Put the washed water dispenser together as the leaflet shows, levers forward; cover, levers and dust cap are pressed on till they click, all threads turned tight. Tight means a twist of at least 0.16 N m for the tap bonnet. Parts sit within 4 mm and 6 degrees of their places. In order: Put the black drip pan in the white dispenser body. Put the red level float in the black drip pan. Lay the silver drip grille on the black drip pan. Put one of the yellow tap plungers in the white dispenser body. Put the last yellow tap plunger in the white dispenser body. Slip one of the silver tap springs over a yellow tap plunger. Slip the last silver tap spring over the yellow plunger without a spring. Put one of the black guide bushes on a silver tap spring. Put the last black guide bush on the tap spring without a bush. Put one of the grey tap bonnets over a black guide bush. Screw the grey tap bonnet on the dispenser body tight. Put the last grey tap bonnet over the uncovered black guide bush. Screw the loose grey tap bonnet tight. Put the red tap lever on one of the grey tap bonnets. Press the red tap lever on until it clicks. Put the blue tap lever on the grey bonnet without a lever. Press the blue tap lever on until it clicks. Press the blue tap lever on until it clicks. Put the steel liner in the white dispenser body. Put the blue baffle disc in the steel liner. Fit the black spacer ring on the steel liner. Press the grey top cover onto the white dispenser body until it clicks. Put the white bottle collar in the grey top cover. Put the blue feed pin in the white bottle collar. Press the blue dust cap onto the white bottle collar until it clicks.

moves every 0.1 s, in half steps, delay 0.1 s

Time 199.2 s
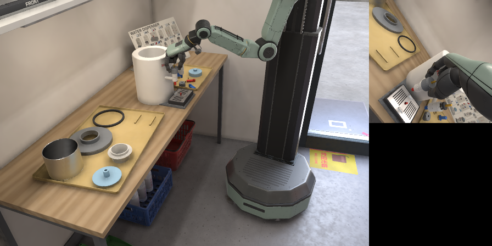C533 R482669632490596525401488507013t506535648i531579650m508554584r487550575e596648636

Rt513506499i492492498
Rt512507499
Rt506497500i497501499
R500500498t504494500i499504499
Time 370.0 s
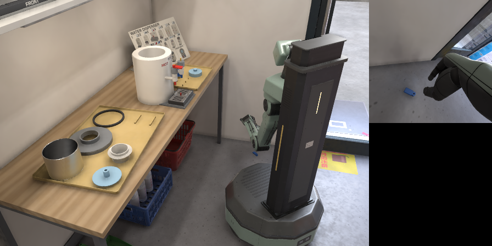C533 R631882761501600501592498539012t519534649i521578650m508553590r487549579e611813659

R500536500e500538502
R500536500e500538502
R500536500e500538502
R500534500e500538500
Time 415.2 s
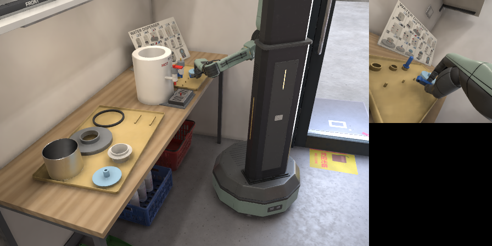C533 R512709700483584552483446582000t520543648i522567650m508554576r487552567e603652684

R500518500
R498518500
R498516500
R500512500
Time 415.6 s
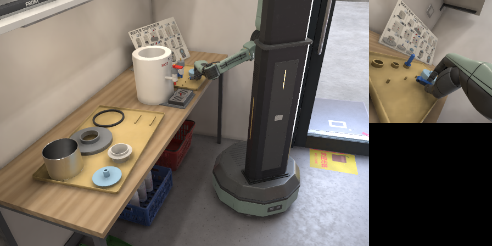C533 R511713700483584552483445582000t520543648i522567650m508554576r487552567e602652684

R502508500
hold
R500502500t501507498i502491496
hold
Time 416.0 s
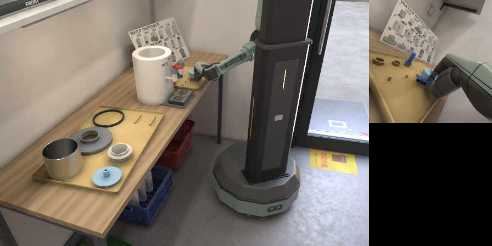C533 R511714700483584552483445582000t520544648i522568650m508554576r487552567e601652683

hold
R500502502502500500500t501505499i501493498
Rt500502500i500498500
Rt500499500i499500500
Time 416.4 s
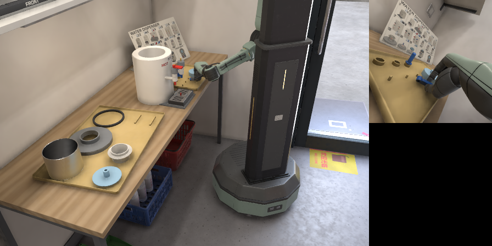C533 R511714700483583552483445582000t520544648i522568649m508554576r487552567e601652683

Ri500500499
Rt500498500
Rt500498500i500501500
Rt500496500i500502500
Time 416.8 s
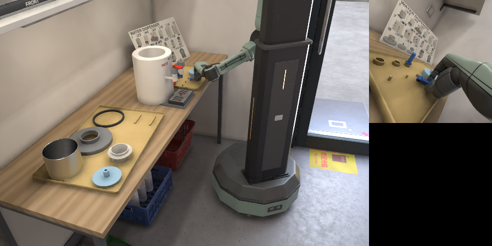C533 R511714700483583553483445582000t520543647i522570649m508554576r487552567e601652683

Rt500491501i499507500m500499503r500498503
Rt500488501i499508500m500500505r500497507
Rt500486502i499505500m500497507r500497508
Rt499485503m500499508r500499507
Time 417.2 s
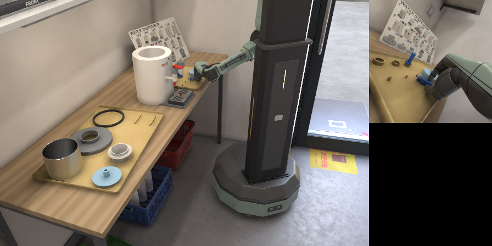C533 R511714701483583553483445582005t520541646i521577650m508553580r487549573e601652683

R500502498t499485503m500500506r500500505
Rt499484503m500502504r500500503
Rt499483503m500500503
R500502498t499482503m500500502r500500501
